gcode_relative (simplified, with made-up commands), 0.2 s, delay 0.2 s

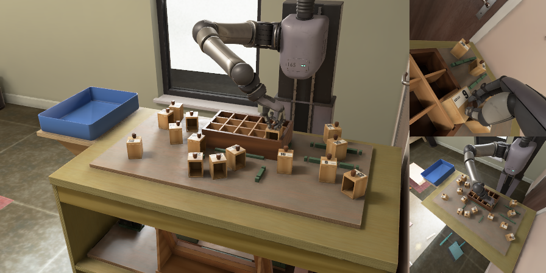R 470 2 129, 0 2 -100, -20 98 2, 6, tips 13 30 104, 20 48 105, 6 48 105, -9 36 47. Base. Camera 1660 297 721, -81 -37 -46, -40 92 -3

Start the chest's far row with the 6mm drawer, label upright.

G91 G1 X-0.3 Y-0.4 Z-5.3 A0.0 B0.0 C0.0 S0.0
